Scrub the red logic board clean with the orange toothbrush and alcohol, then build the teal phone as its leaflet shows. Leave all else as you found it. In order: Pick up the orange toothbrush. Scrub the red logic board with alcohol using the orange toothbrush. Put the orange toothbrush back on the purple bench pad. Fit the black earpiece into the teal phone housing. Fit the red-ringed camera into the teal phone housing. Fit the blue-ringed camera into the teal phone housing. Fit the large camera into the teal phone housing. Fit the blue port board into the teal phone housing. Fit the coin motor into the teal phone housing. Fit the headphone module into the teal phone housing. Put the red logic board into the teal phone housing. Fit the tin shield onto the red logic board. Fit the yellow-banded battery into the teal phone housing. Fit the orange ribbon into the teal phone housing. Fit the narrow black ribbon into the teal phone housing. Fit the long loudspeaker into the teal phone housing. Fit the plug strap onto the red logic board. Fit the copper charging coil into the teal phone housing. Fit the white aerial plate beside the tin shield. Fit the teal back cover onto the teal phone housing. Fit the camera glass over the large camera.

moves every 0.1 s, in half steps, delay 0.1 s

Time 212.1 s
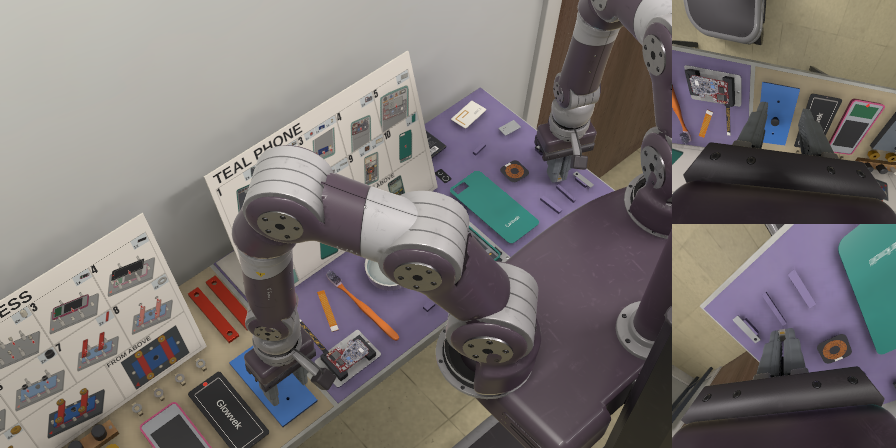C554 R588846531500600501404500473008e593721515 L466830413500600500423500437045e478704410

R479484465498428500500
R475492464498418500500
R475498462498416500500e474496480
R474498460498416502500e475498476
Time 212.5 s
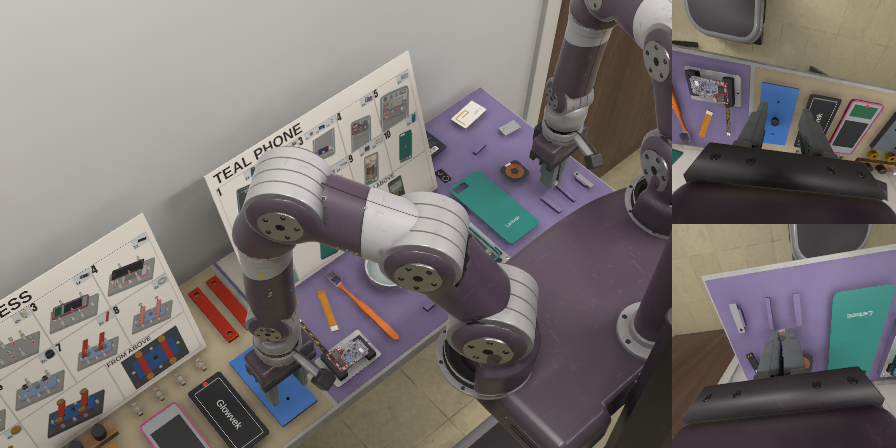C554 R583843524500600500432500427008e589717512 L466830413500600500423500437045e478704410

R474496460500416502500e475496476
R475498462500416502500e475498474
R473498462498416500500e478500469 Le500502500
R475498462498416500500e480500467 Le498500500
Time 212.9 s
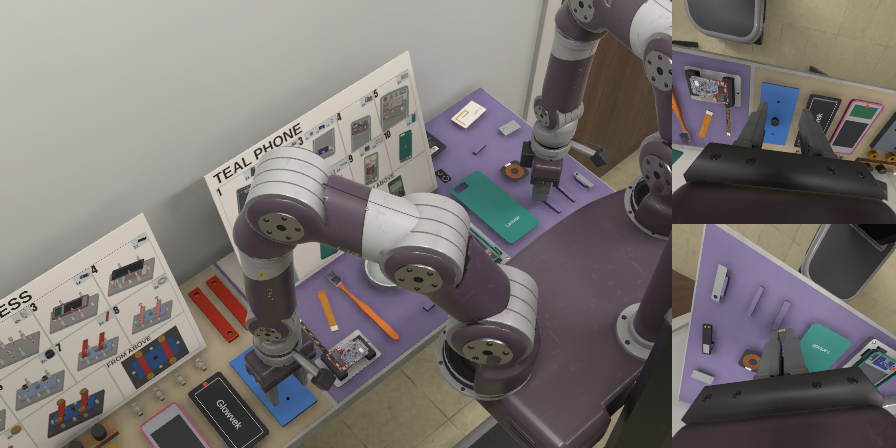C554 R577843516500600500489500401008e583716506 L466830413500600500423500437045e478704410

R475498462498416502500e478498471
R475498462498416502500e478498469 Le498500500
R472498460498416500500e478500469
R472498460498416500500e481500465 Le498500500
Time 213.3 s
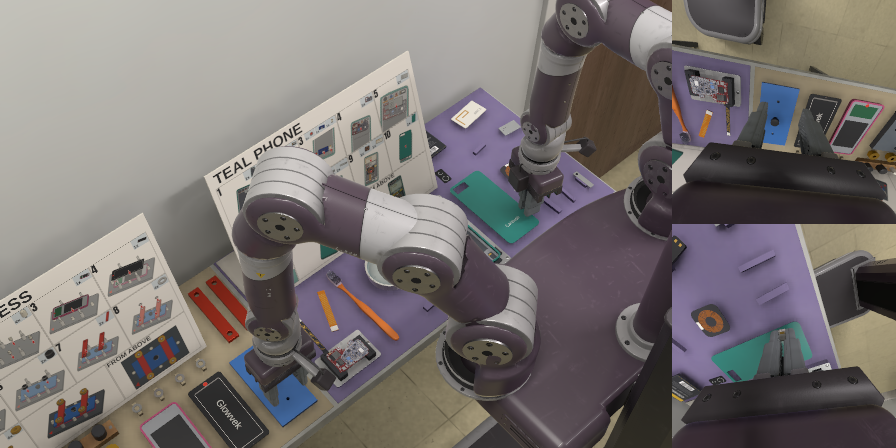C554 R570842507500600500550500414008e579716499 L466830413500600500423500437045e478704410

R473496462498416502500e482500469
R473496462498418502500e480498471
R473498462498418500500e482500467 Le498500500
R473498462498416500500e484500466
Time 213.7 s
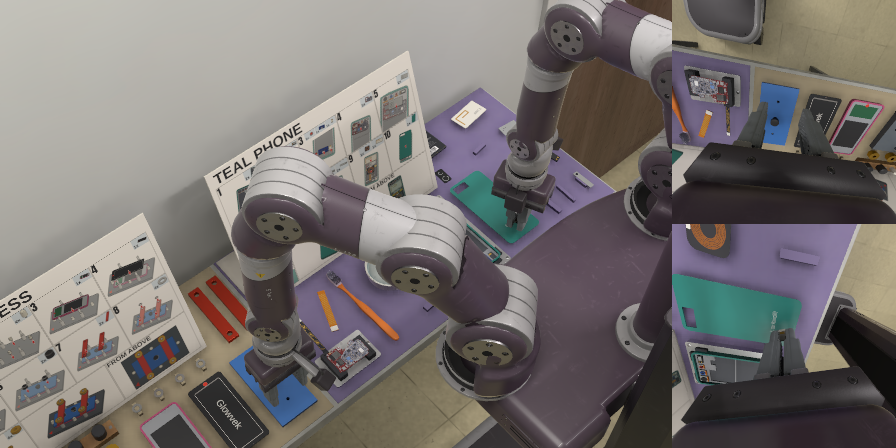C554 R564842499501600500592499460008e574716492 L466830413500600500423500437045e477704411

R473496462498416502500e482500469
R471496463498416502500e482500471
R471498465498416502500e484500470
R473498466498416502500e484500468
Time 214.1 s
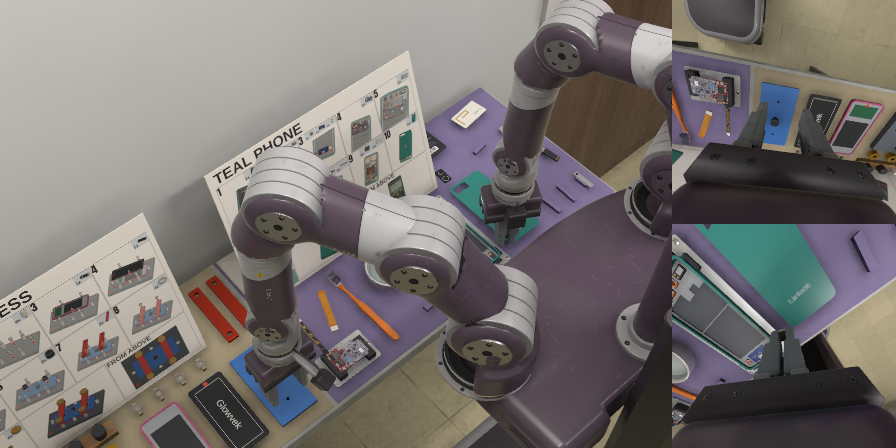C554 R557842491501600500597499523008e569716485 L466830413501600500423500437045e477704411

R478504471498430502500e487506474 Le498500500
R484512479500456500500
R492512487500478500500
hold
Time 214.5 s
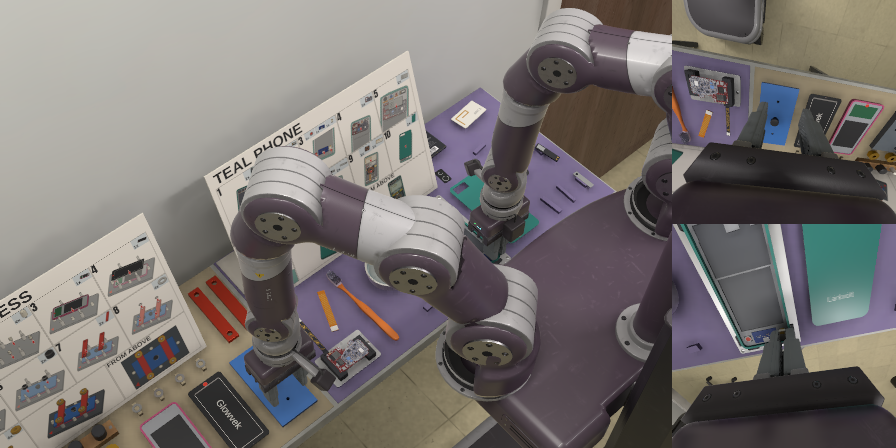C554 R553843485501600500578499562008e566717479 L466830413500600500423500437045e477703411

hold
hold
hold
hold
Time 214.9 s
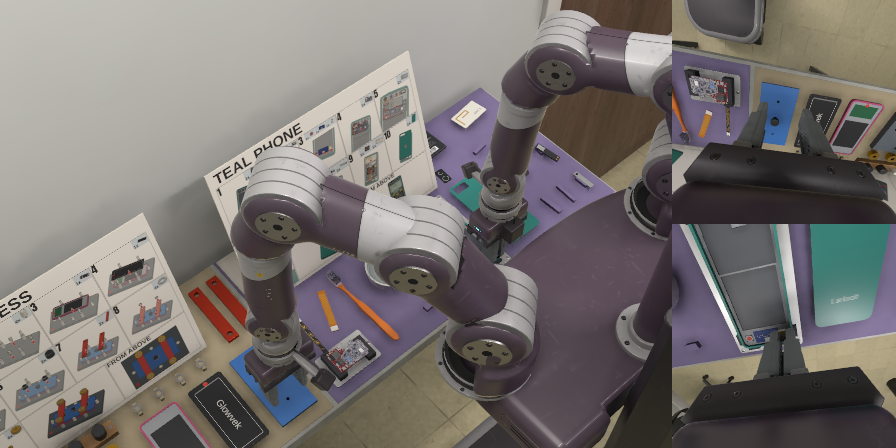C554 R553844485501600500577499564008e566718479 L466830413500600500423500437045e477704411

R506500499498500502500
R507502497e512504498 Le498500500
R507504497e511504496
R506504499e509506496 Le498500500
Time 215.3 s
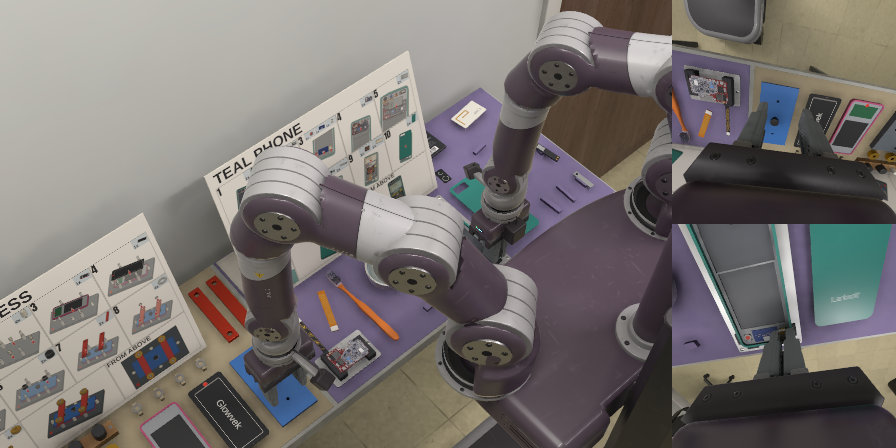C554 R553844485500600499577500564008e567718479 L466830413500600500423500437045e477703411

hold
hold
hold
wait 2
R504498499500500500505
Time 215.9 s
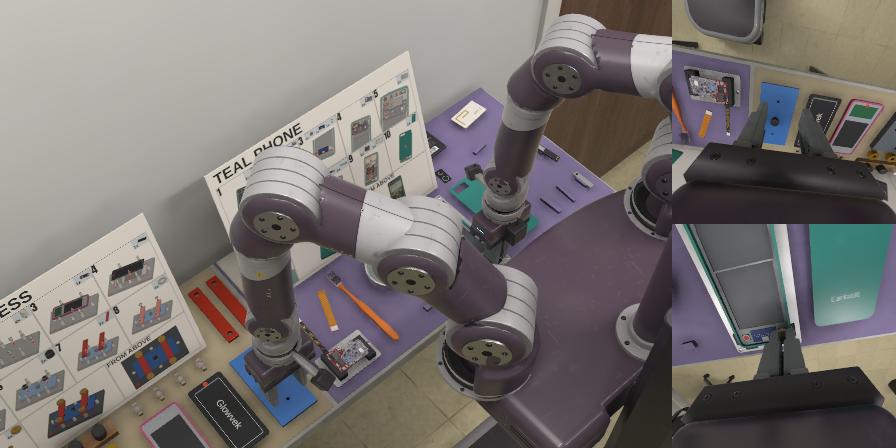C554 R554845485500600499577500564008e568719478 L466830413501600500423500437045e477703411

hold
R502500500
hold
R502498500
R502494500
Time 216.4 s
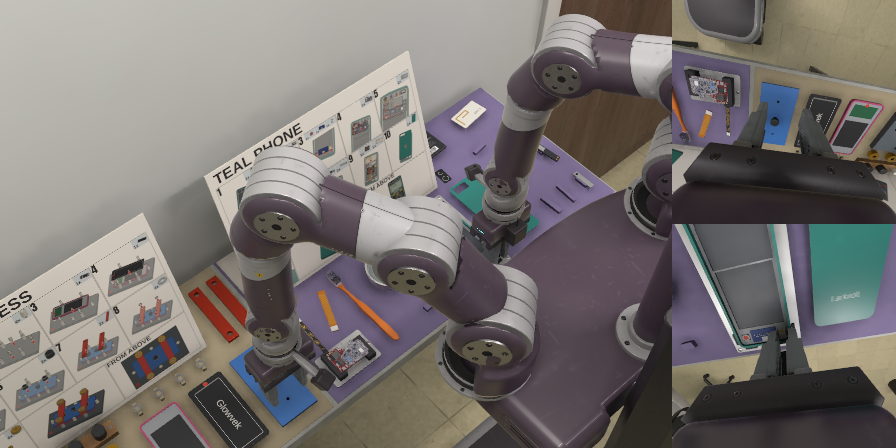C554 R554845484500600499577500564013e568719478 L466830413500600500423500437045e477703411

R502492500
R498496502
R493500505500500502487
R487502508
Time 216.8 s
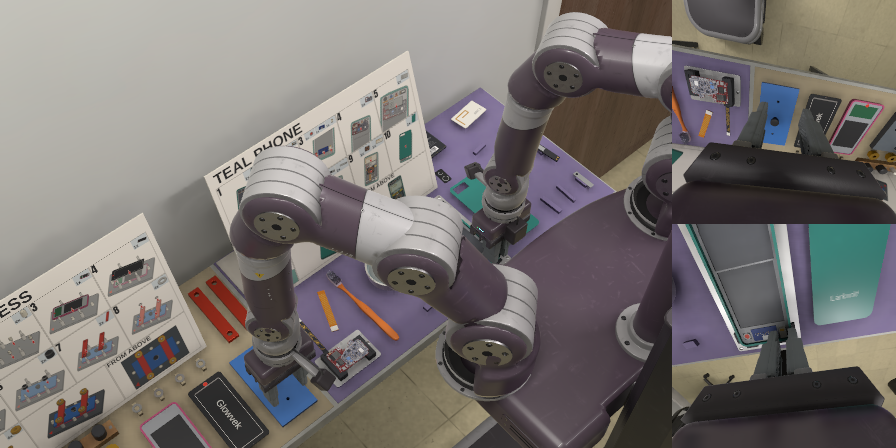C554 R553844485500600499577500564013e568718478 L466830413500600500423500437045e477703411

R489502508
R494506503
R502506500
hold
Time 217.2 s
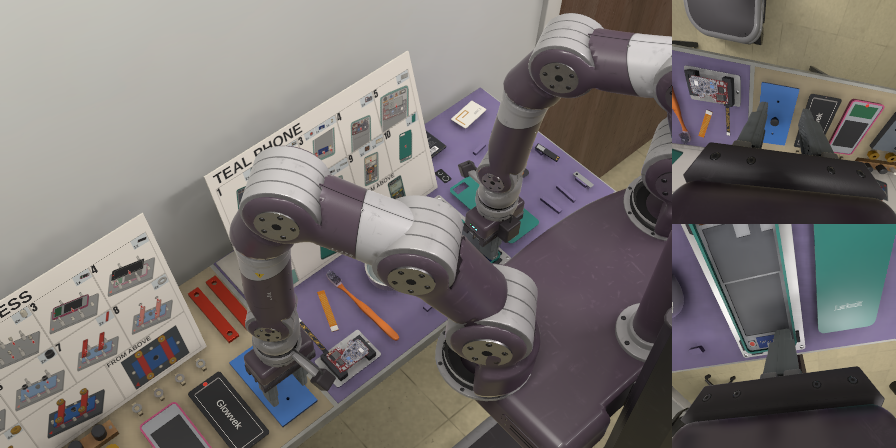C554 R551845486500600499577501564000e567720479 L466830413500600500423500437045e477703411

hold
hold
R504508499
R504512499
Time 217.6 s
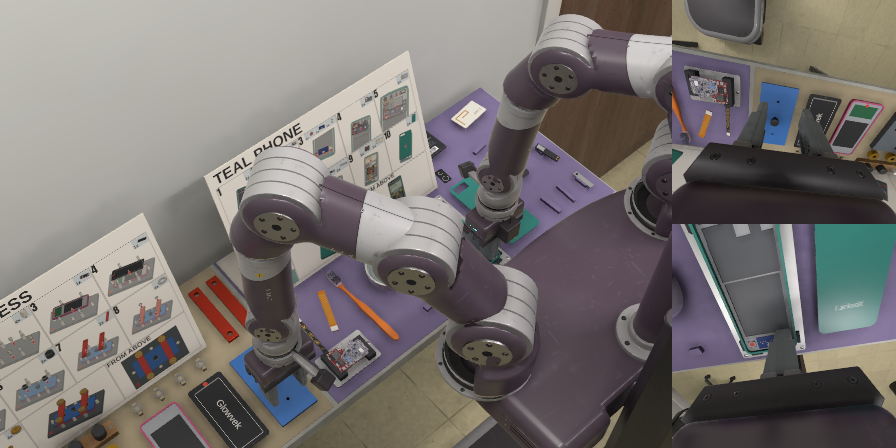C554 R551845486499600500577501564000e567720479 L466830413500600500423500437045e477703411

R504514499
R504516499
hold
R504516499
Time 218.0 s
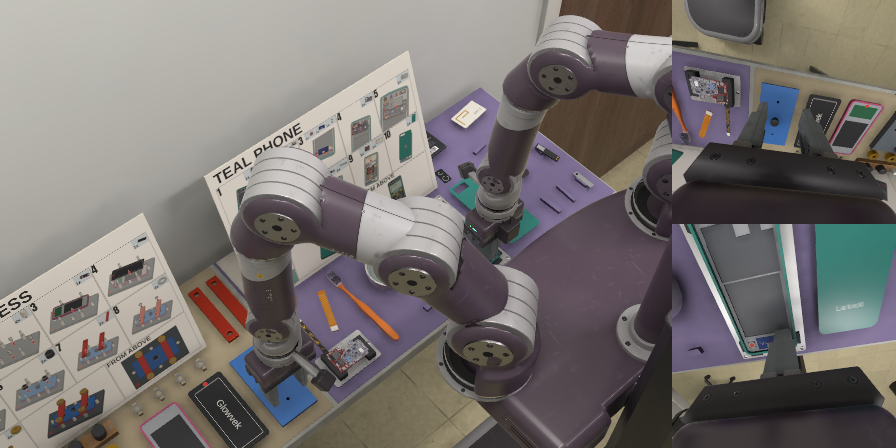C554 R551845486499600500577501564000e566720479 L466830413500600500423501437045e477703411

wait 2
R504496499 L508488509500508500500
R506476501500504500500 L515482516500522500503
R514462508500526500500 L527490525500546502500
R525460516500552500500 L537504534500568502503
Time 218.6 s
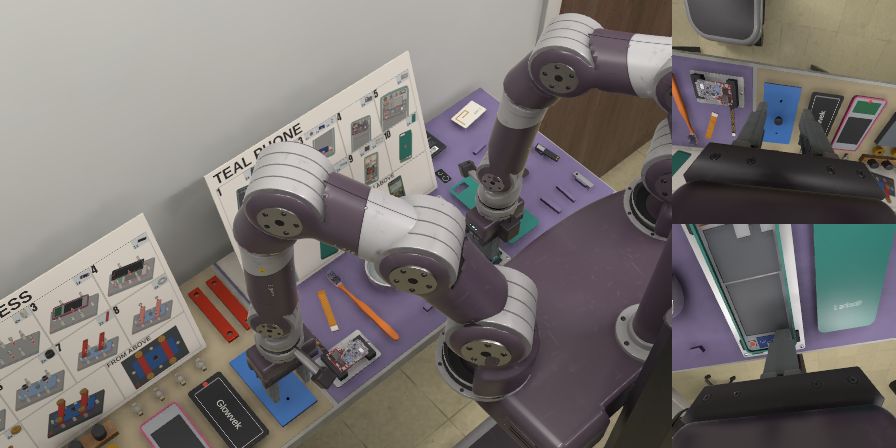C554 R551843486500600500578500563000e568718479 L468829415501600500418501443048e479702412

R531472523500570500500 L542512539500578500500
R535484526500580500500 L543514543500578500503
R537488526500582498500 L543516543500578500500
R537488526500582498500 L544516541500578500500
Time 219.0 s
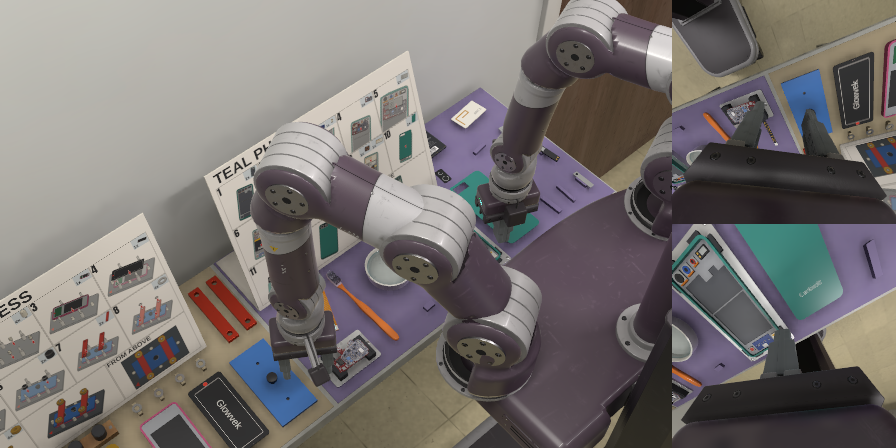C554 R557837491499600499598501520000e573712482 L476831423500600500400500494054e481703420

R537488526500584498500 L544514539500578502500
R537488526500584498500 L542514539500578502505
R537490526502584498500 L540518537500578500500
R537490526502584498500 L534524532502570500500
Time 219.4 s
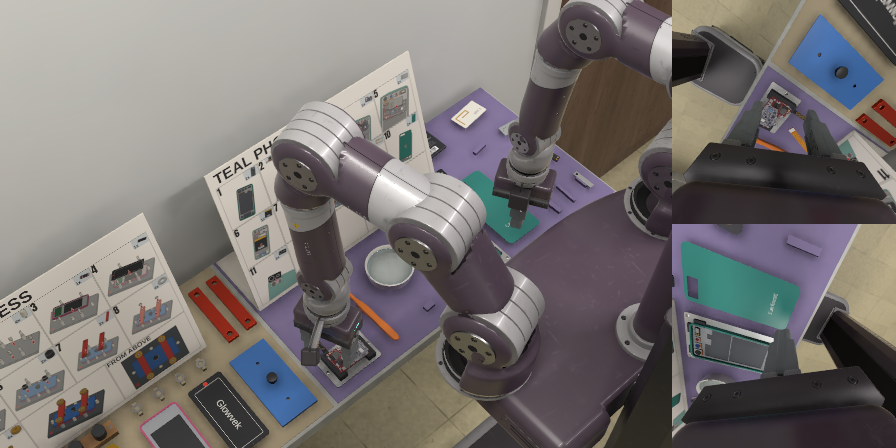C554 R564835497499600499591500459000e577709487 L484834432500600500414500551059e486707431

R537490526500582500500 L524528520502542500500
R537490526500582500500 L512530508
R537488524500584498500 L506520501500502500500
R537490524500584498500
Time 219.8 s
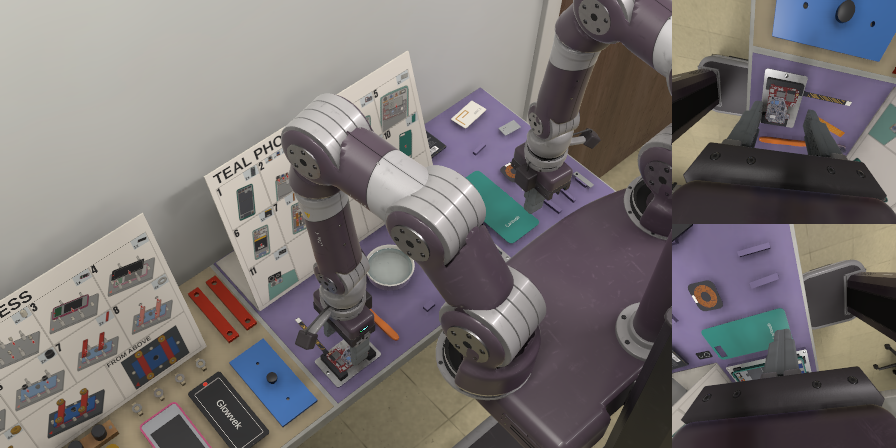C554 R572832503498600499550500413000e583707492 L489840437500600500436500577059e487713438

R537490526500584498500
R539490525500584498500
R537490526500584498500
R537490524500582498500
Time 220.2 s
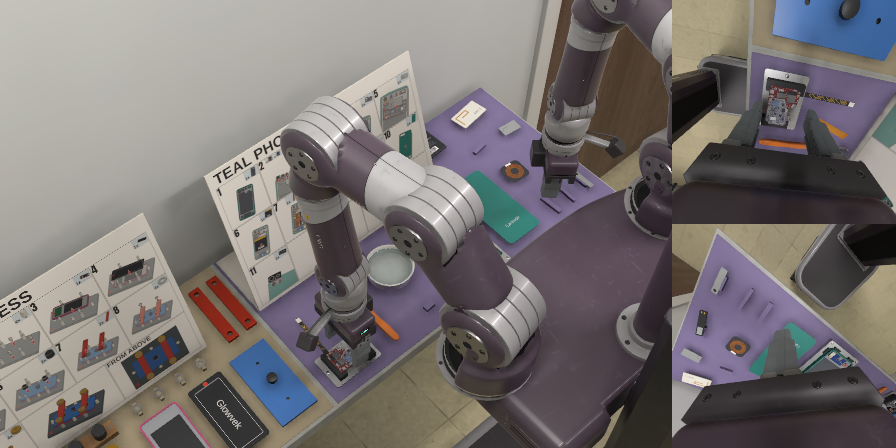C554 R580830509498600499489499401000e587704498 L490841437500600500436500577059e487714439

R535490524500584498500
R533494522500580498500
R525504516500558498500
R516512509502532498500
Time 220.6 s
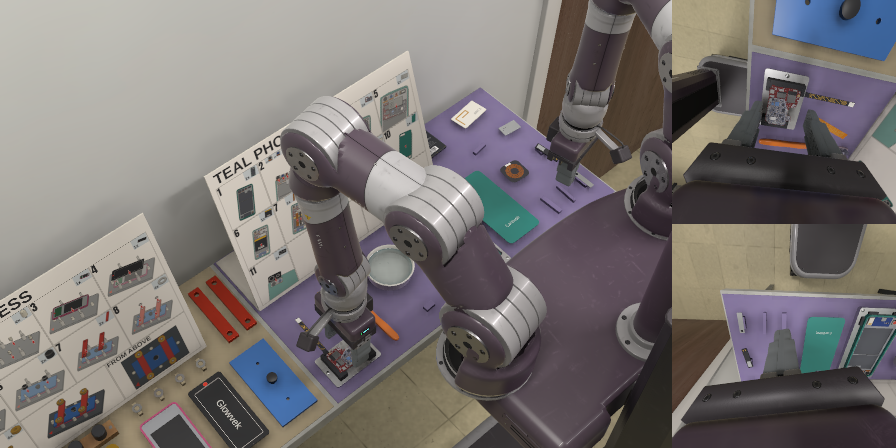C554 R587828514498600499434498425000e592702504 L490841437500600500436500577059e487714439

R509508504502514498500
hold
hold
hold
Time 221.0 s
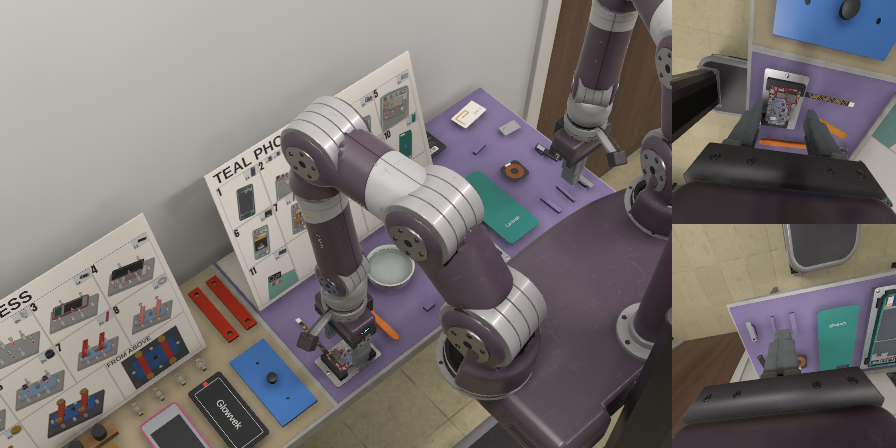C554 R589830516499600500423499436000e593703506 L490841437500600500436500577059e487714439

hold
L501508494502498500492
L500518490
L501522492
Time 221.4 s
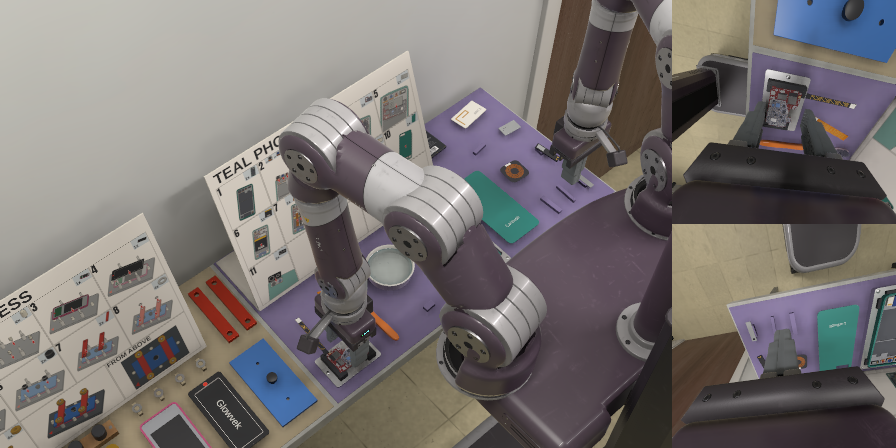C554 R589830516499600500423499436000e593703506 L490843436500600501435500576051e486715438

L502518498
L502510500
hold
hold
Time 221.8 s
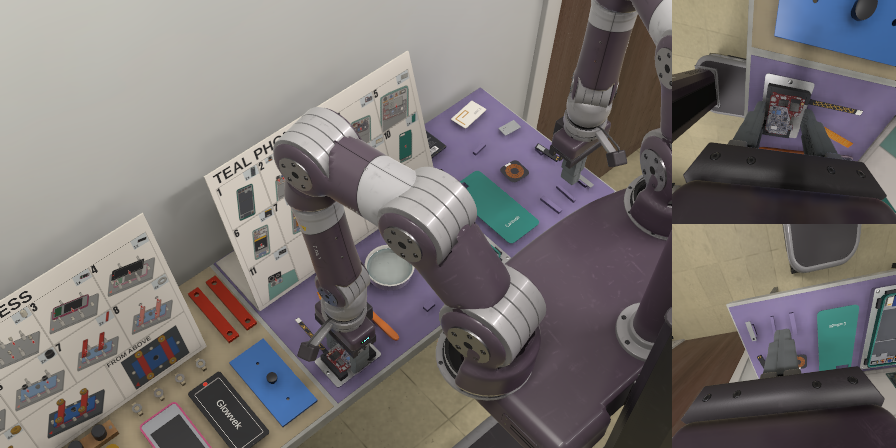C554 R589830516499600500423499436000e593703506 L490846436500600501435500576051e484719439

hold
hold
L500498498500500500496
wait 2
L502500500500500500496
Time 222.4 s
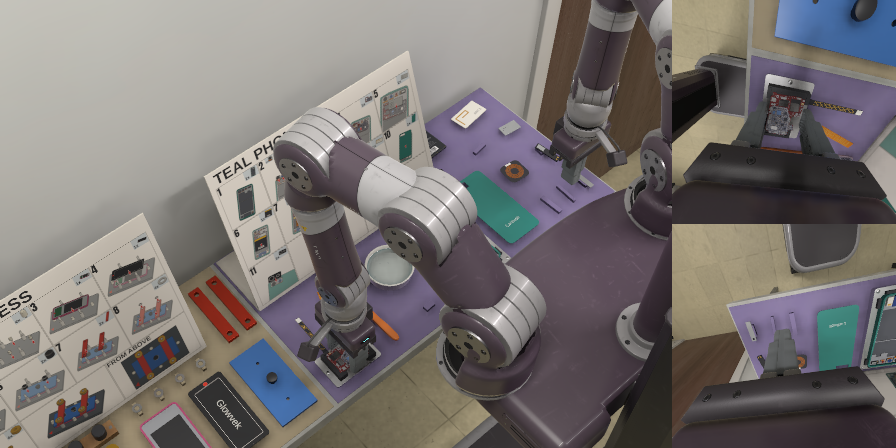C554 R589830516499600500423499436000e593703506 L490846435500600501435500576047e484719439

hold
L502498500500500500496
hold
L502498498500500500496
L502490500
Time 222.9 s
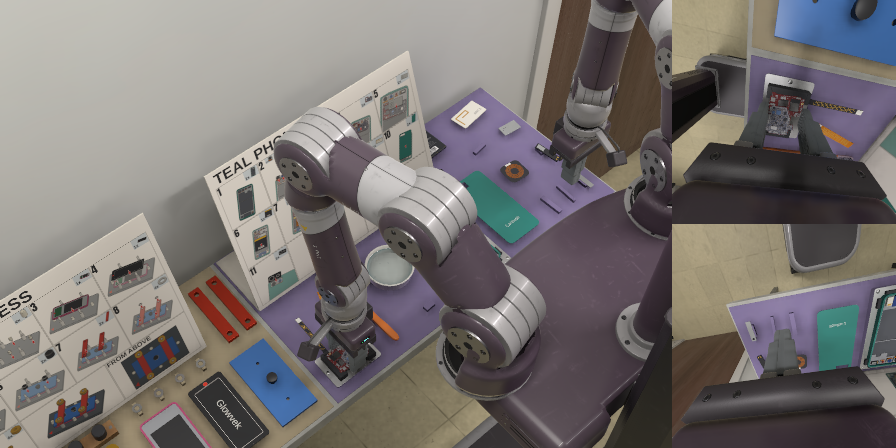C554 R589830516499600500423499436000e593703506 L490846436500600500435500576043e484719439

L505474503
L517470523
L537480554
L551492576
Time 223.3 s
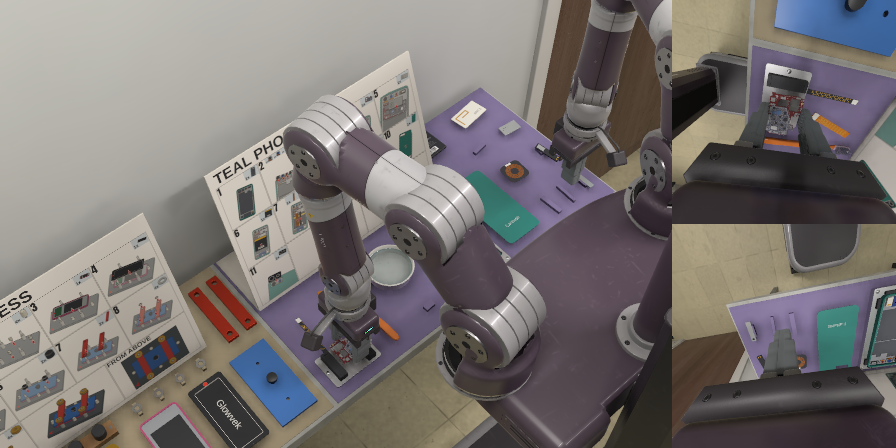C554 R589830516499600500423500436000e593703506 L492842439500600500435500576043e488715440

L554498584502502500500
L554500584
L554498582
L556498581502502498500
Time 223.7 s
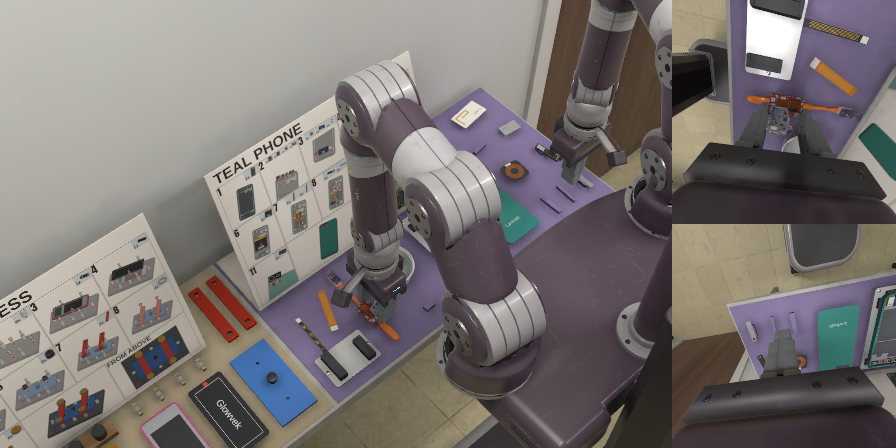C554 R589830516499600500423500436000e593703506 L503841457499600500436500577043e503714454

L554500582
L554500582
L554500582
L554498582502502500500
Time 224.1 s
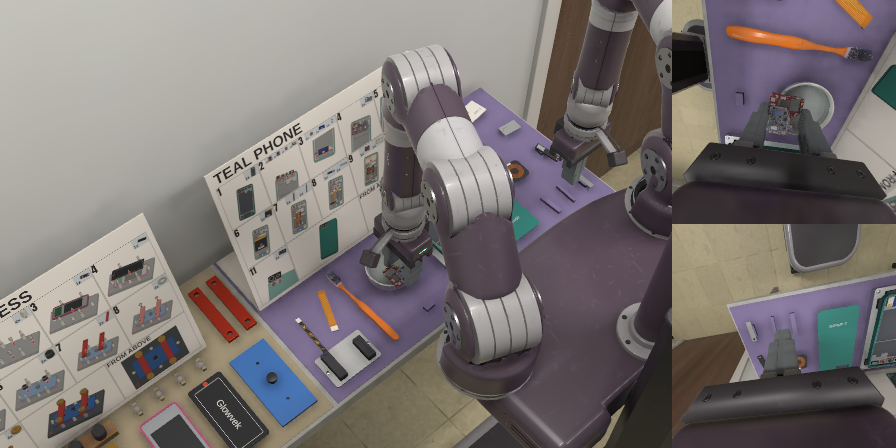C554 R589830516499600500423500436000e593703506 L515841475500600500436500577043e517715462

L554498584
L554498582
L553500580500502498500
L543504567
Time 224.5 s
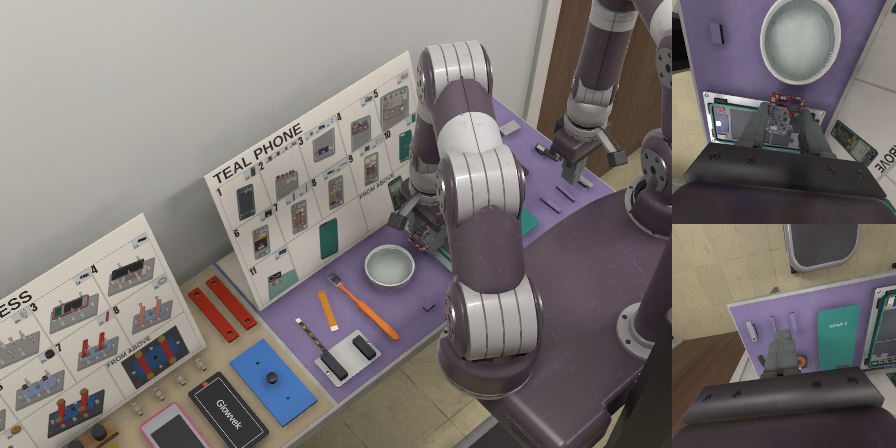C554 R589830516499600500423499436000e593703506 L526841493499600500437500578043e528718468

L528512544
L514514520
L503508506
L500500500
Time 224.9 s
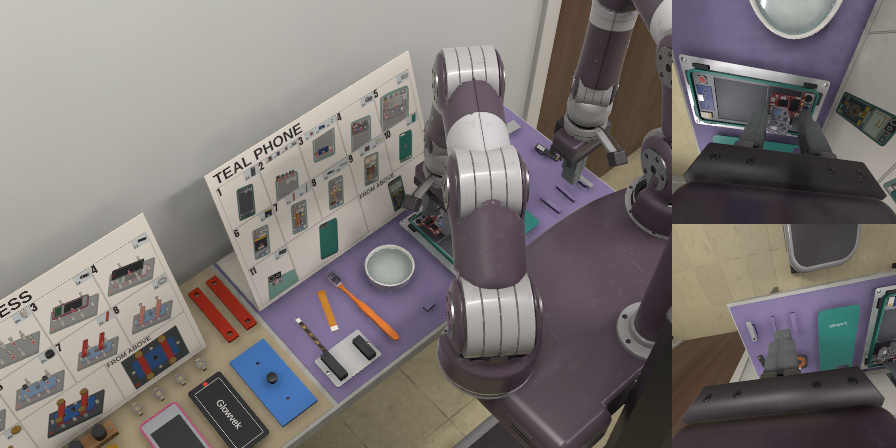C554 R589830516499600500423499436000e593703506 L531844501500600499438501578043e533723471

L500498498502500500500
hold
hold
hold
hold
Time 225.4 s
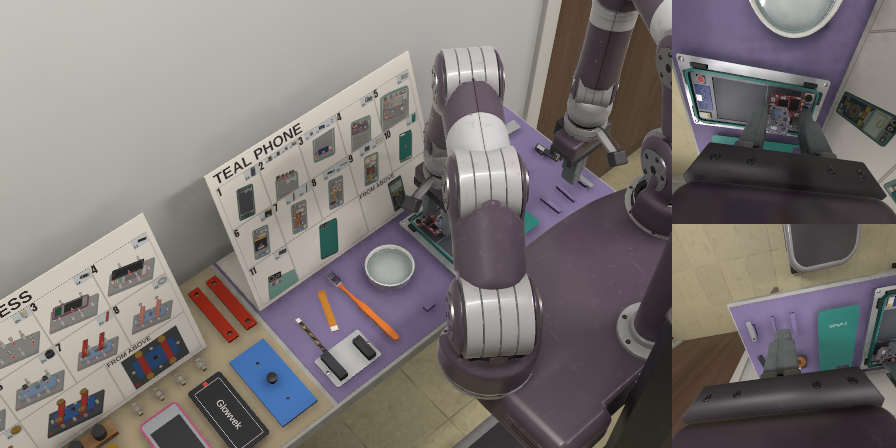C554 R589830516499600500423499436000e593703506 L531844502500600500438500578043e533723471

hold
L497498496
hold
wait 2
L499500494
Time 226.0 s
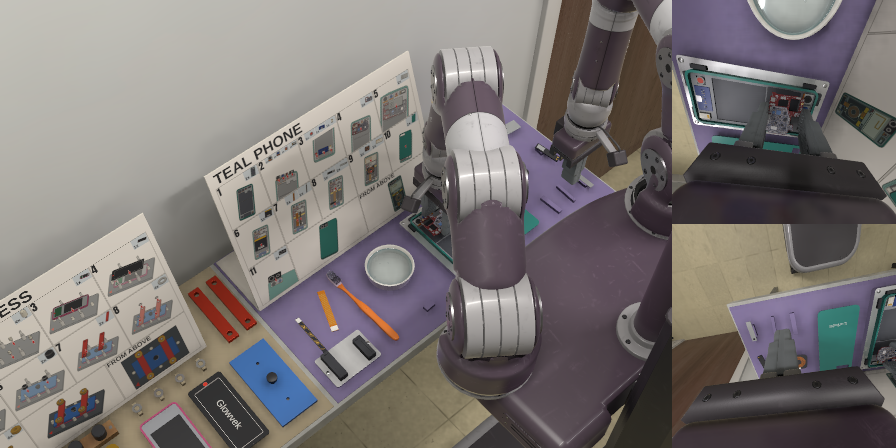C554 R589830516499600500423499436000e593703506 L531844501500600500438500578043e532723471

L500502490
L501504492
L501506496
hold
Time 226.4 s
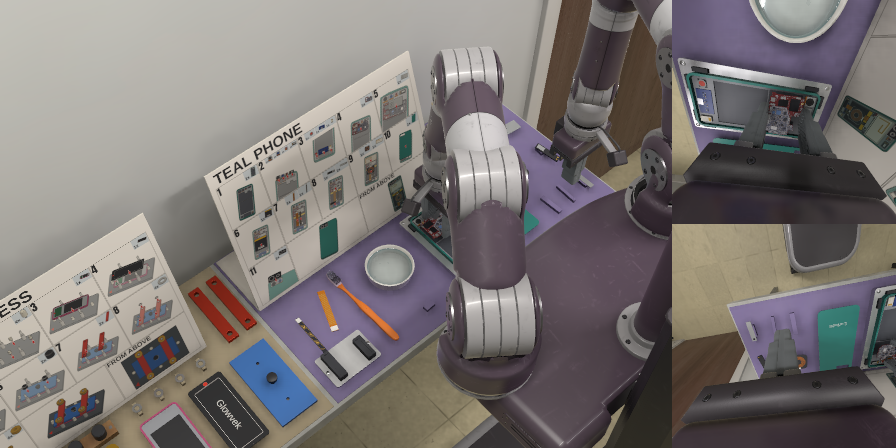C554 R589830516499600500423499436000e593703506 L531845500500600500438500578043e532723471

hold
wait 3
L500498498498500500510
L500498498498500500505
hold
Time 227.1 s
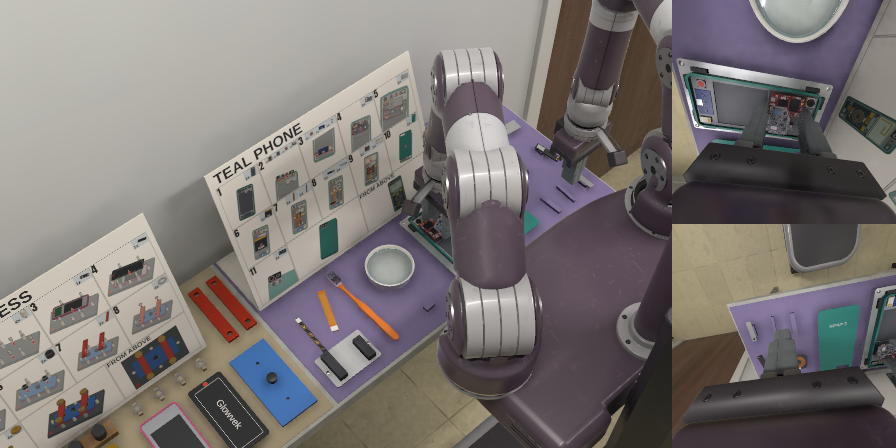C554 R589830516499600500423499436000e593703506 L531845500500600500438500578052e533724471

L499498496
hold
L500496498
hold
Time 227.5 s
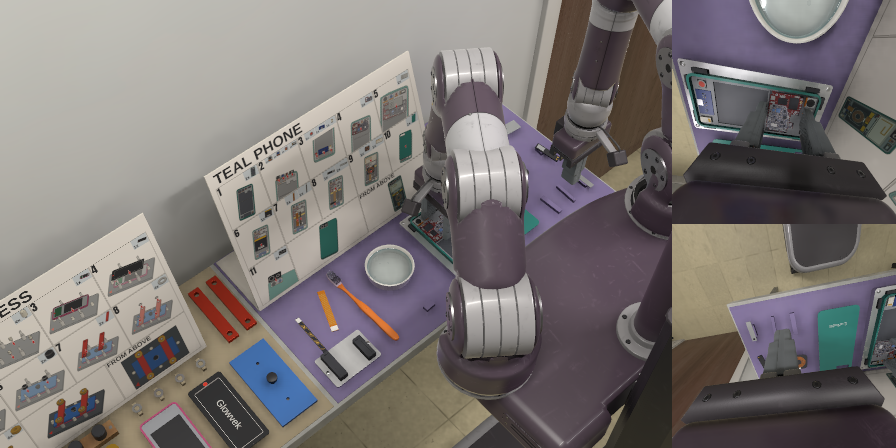C554 R589830516499600500423499436000e593703506 L531845500500600499438501578048e533724471

L504496497
L508496499502500500469
L510498498
L510500498500498500470
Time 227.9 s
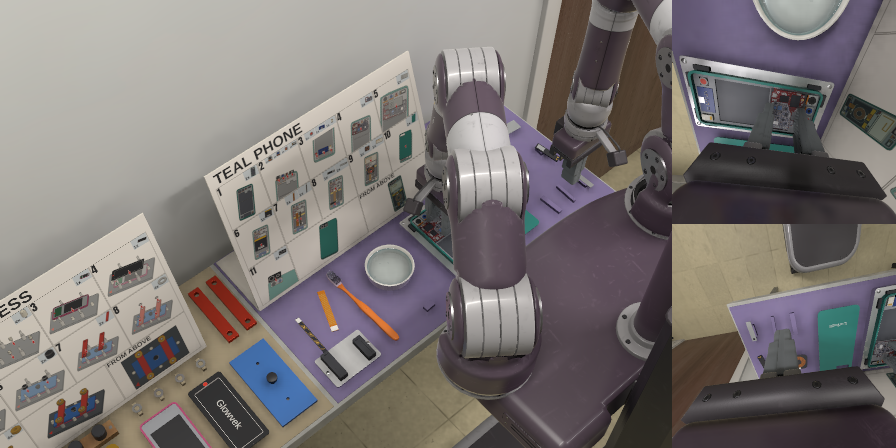C554 R589830516499600500423499436000e593703506 L532845501500600500438500578017e533723471

L508502499
L506504499
L502506498
L500506498
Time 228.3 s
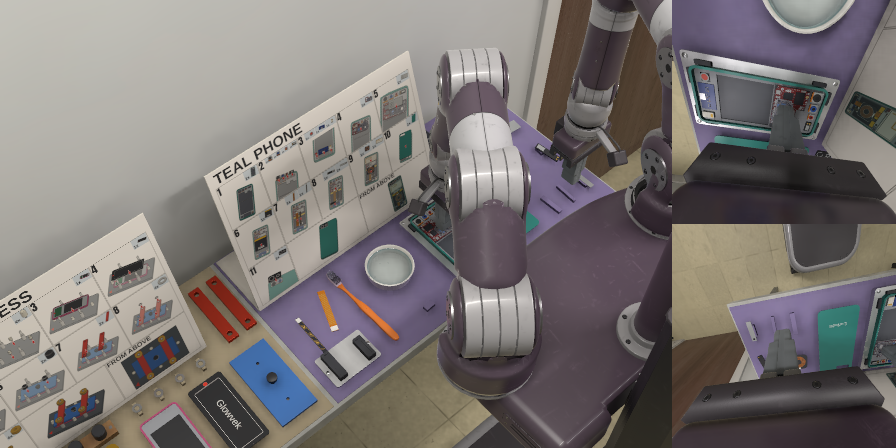C554 R589830516499600500423499436000e593703506 L534846501500600500437500578000e534724472

hold
hold
hold
L499492496
L501484496
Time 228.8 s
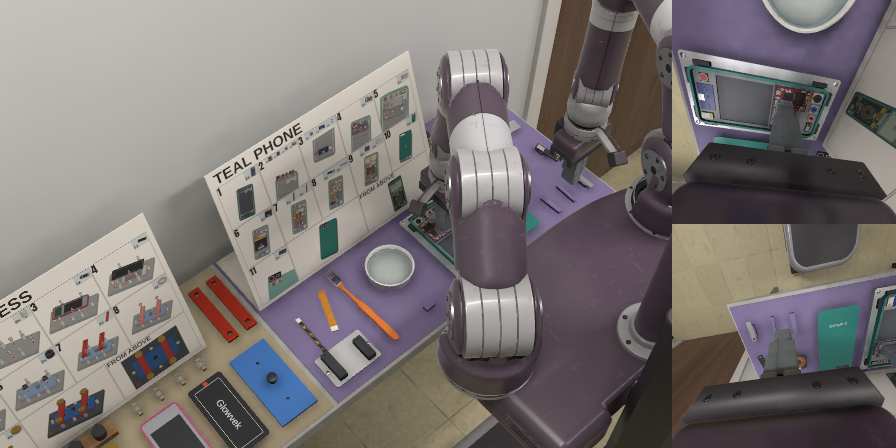C554 R589830516499600500423499436000e593703506 L534846501500600500437500578000e534725472

R499498496 L502484498
L500488498500500500540
L499490496500500500540
L500490498500500500537
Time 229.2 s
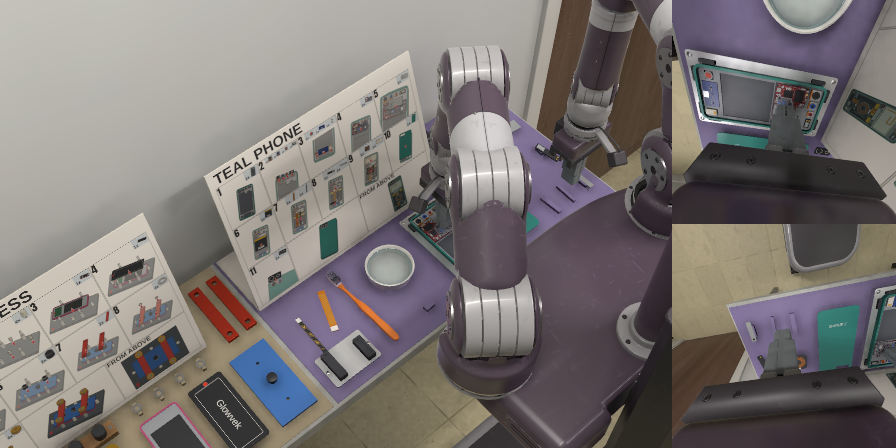C554 R589830516499600500423499436000e593703506 L534843501500600500437500578015e534722471

L500492498
hold
hold
hold
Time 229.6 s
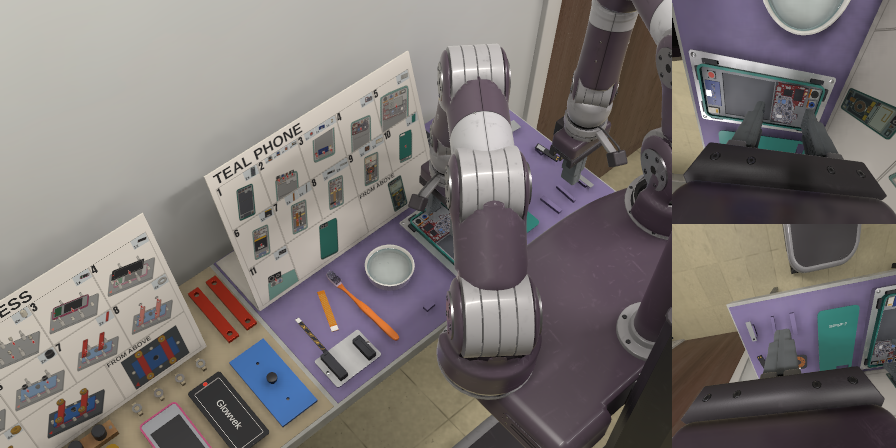C554 R589830516499600500423499436000e593703506 L534842501500600500437500578052e534721471

hold
L500502498500500500480
L500506498500500500460
L500508498500500500476
L500508498500500500488
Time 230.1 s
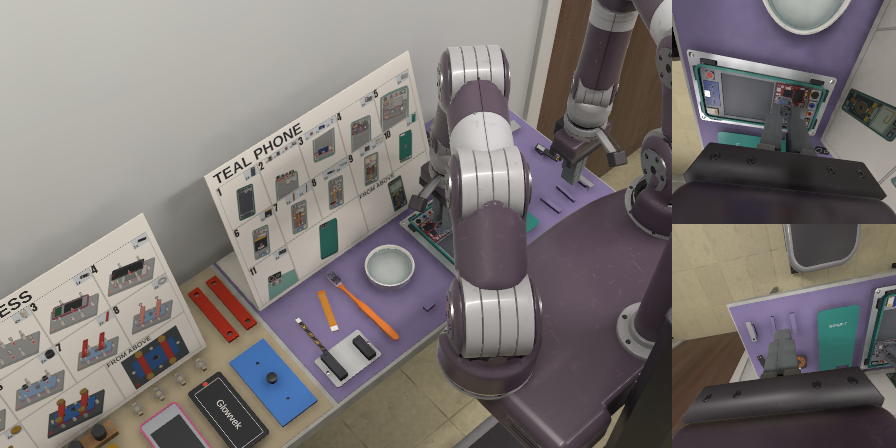C554 R589830516499600500423499436000e593703506 L534843501500600499437501578011e534722471

L500508498
L500508498
L500510498
L499510496
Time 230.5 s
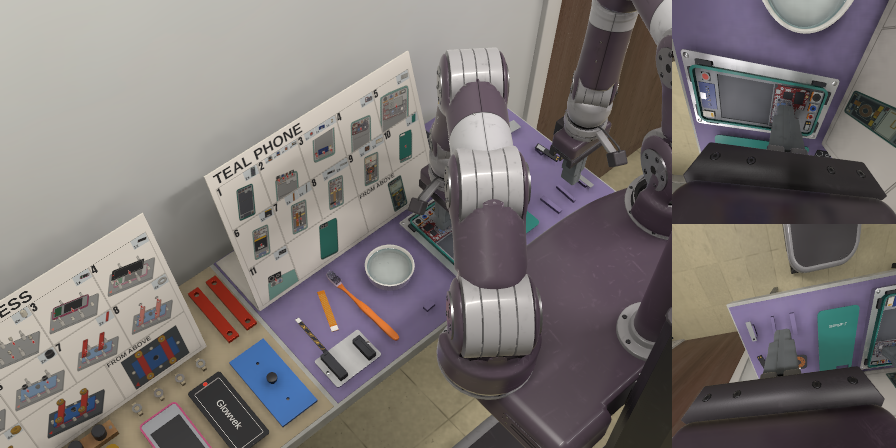C554 R589830516499600500423499436000e593703506 L534845501500600499437501578000e534724472

hold
hold
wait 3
L501502496500498500500
hold
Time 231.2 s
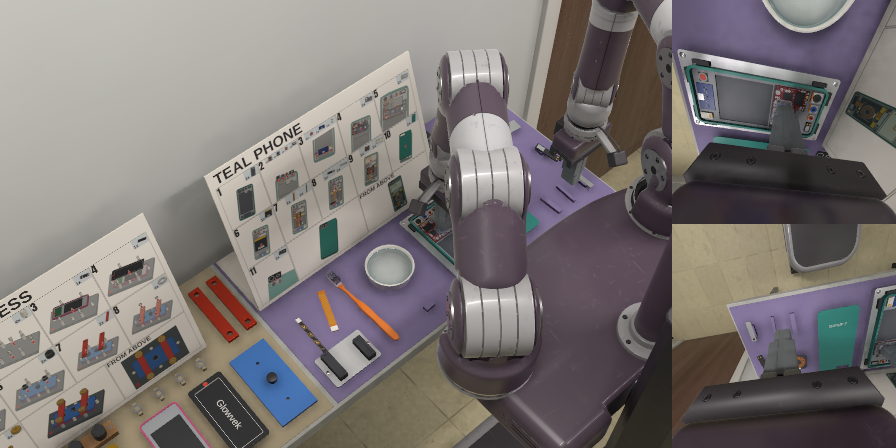C554 R589830516499600500423499436000e593703506 L534846501500600499437500578000e534725472

hold
hold
hold
L499492496
L499484496
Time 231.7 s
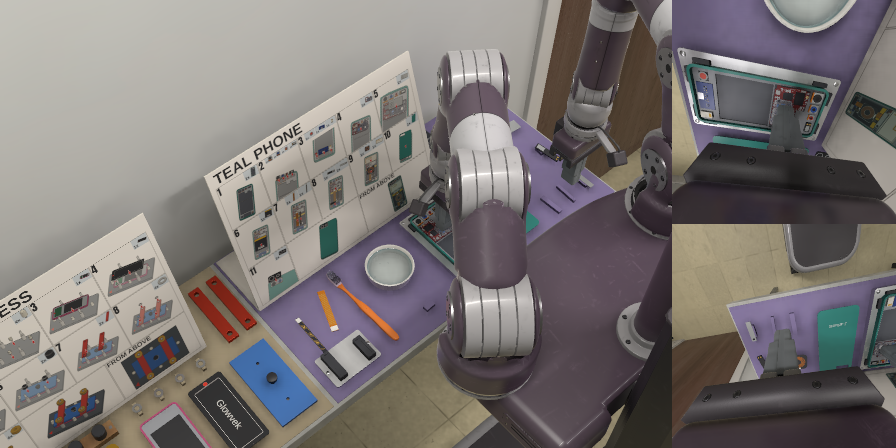C554 R589830516499600500423499436000e593703506 L534846501500600500436500577000e535725472

L500484498
L502490498502500500540
L500492498502500500540
L500490498500500500534
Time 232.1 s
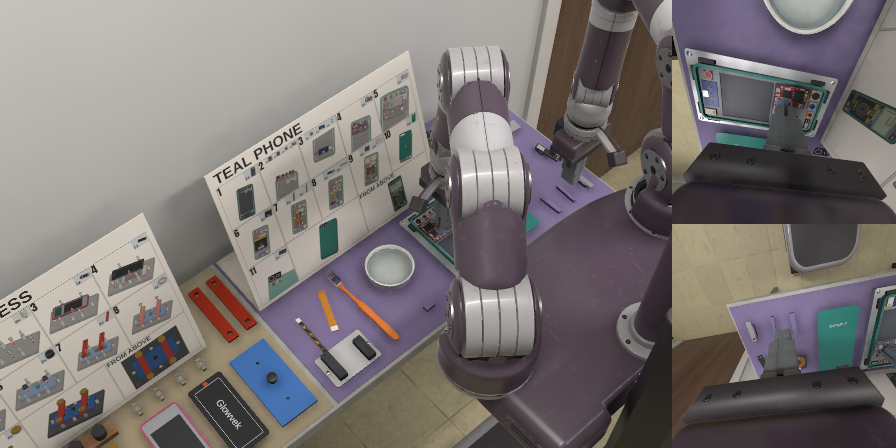C554 R589830516499600500423499436000e593703506 L534844501500600500436500577018e535723471

L499492496
hold
L500498498
hold
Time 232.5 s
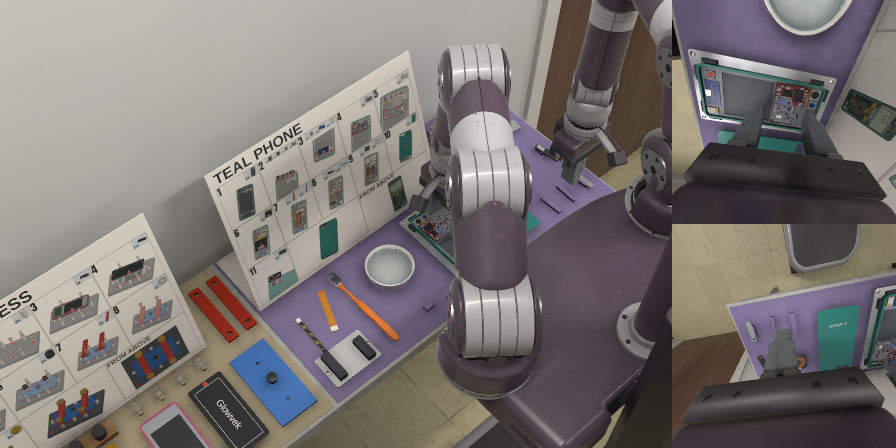C554 R589830516499600500423499436000e593703506 L534842501500600500436500577052e535722471

hold
L500502498500500500480
L500504498500500500460
L500506498500500500473
L502506498500500500488
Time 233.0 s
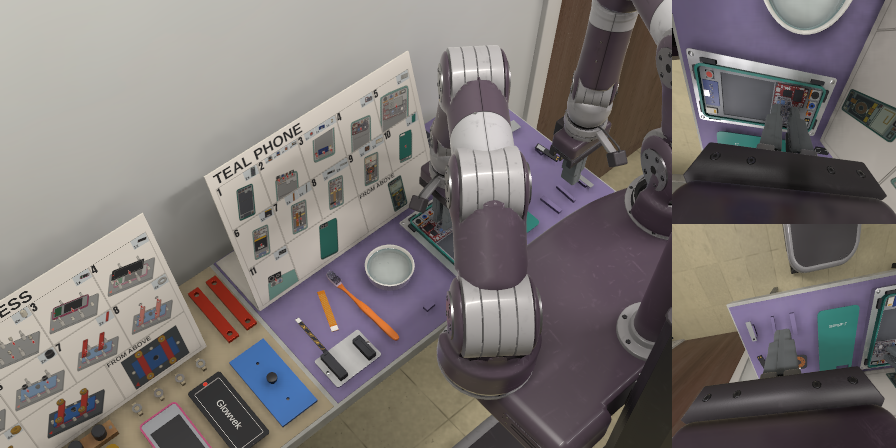C554 R589830516499600500423499436000e593703506 L534843501500600500436500577011e535722471

L502508498
L500508498
L500508498
L500508498
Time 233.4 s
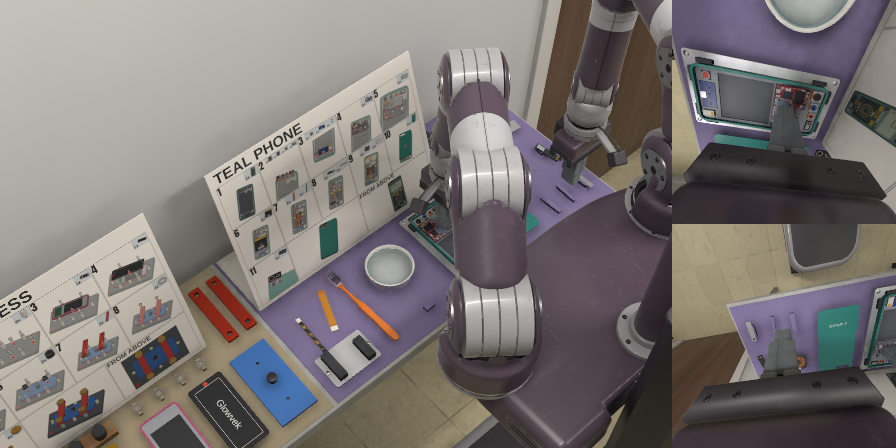C554 R589830516499600500423499436000e593703506 L534845501500600499436500577000e535724472

L499506496
L499502496
hold
hold
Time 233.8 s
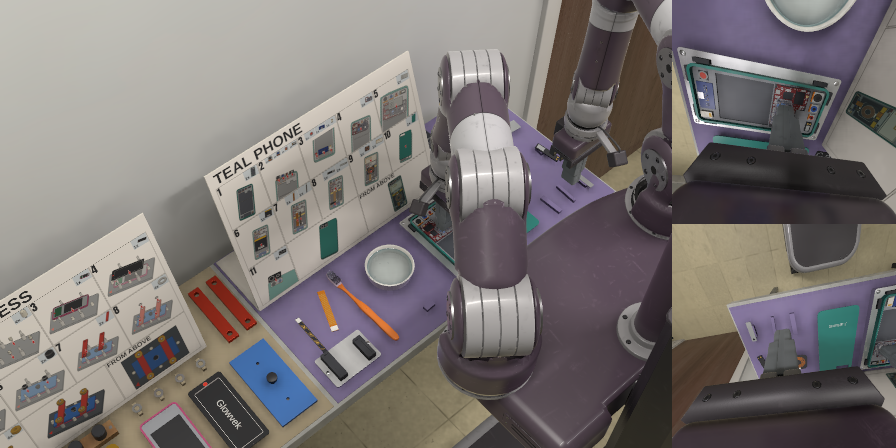C554 R589830516499600500423499436000e593703506 L534846501500600500436500577000e535725472

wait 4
L500502498
hold
hold
hold
L498502498
hold
L497502496
hold
L499502494
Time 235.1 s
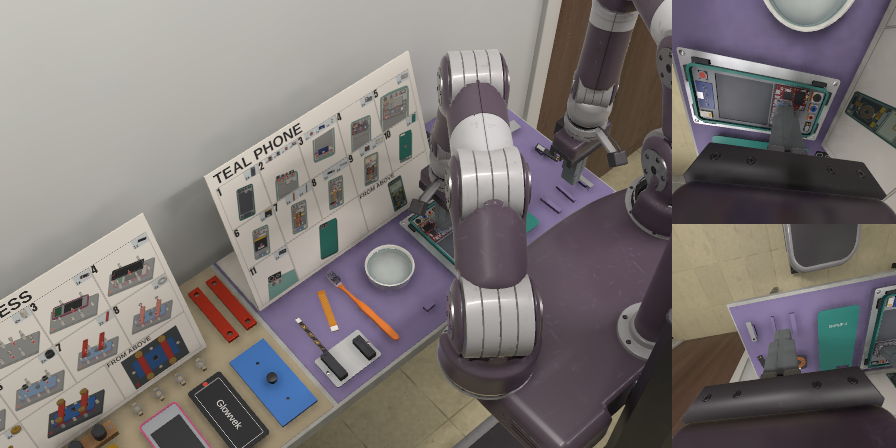C554 R589830516499600500423499436000e593703506 L534846501500600499436500577000e534725472

hold
L501502494
L503502495
hold
L502502498
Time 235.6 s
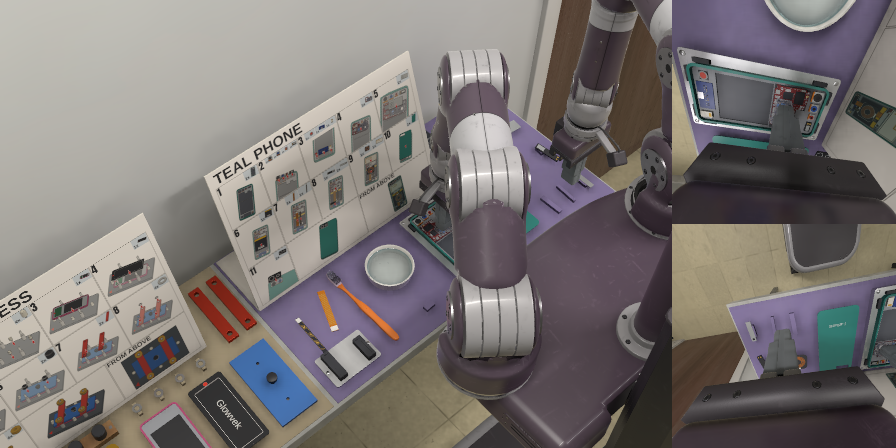C554 R589830516499600500423499436000e593703506 L534846501500600500436500577000e535725472

hold
L500500500
L498500500
L496500499
hold
